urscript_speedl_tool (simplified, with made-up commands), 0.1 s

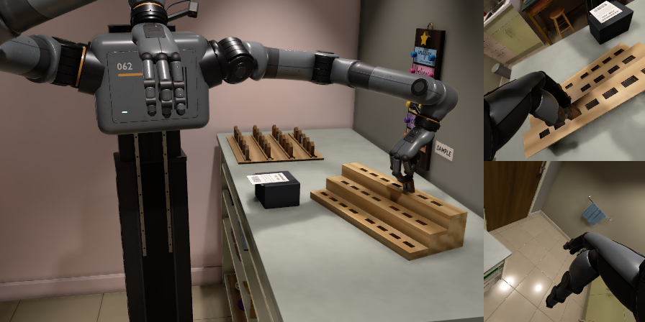R -130 159 843, 0 100 0, 29 0 -96, 96, tips 17 -13 122, 29 106 123, 6 107 125, -18 107 121. L 437 438 1235, 20 97 17, 89 -25 39, 7, tips 17 -35 123, 24 -58 125, 6 -58 125, -14 -43 57. Base. Camera 1400, 0 30 95, 100 1 0

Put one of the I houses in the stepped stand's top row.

right: speedl(in_tool([0.000, 0.000, 0.000, 0.00, 0.00, 0.00]), a=5)
right: rq_move(0)
right: set_thumb([0.000, 0.000, 0.000])
right: set_index([0.000, 0.000, 0.000])
right: set_middle([0.000, 0.000, 0.000])
right: set_ring([0.000, 0.000, 0.000])
left: speedl(in_tool([0.019, 0.034, 0.024, 0.60, -0.19, -0.06]), a=5)
left: rq_move(255)
left: set_thumb([0.000, 0.000, 0.000])
left: set_index([0.000, 0.000, 0.000])
left: set_middle([0.000, 0.000, 0.000])
left: set_ring([0.000, 0.000, 0.000])
set_base([0.000, 0.000, 0.00])
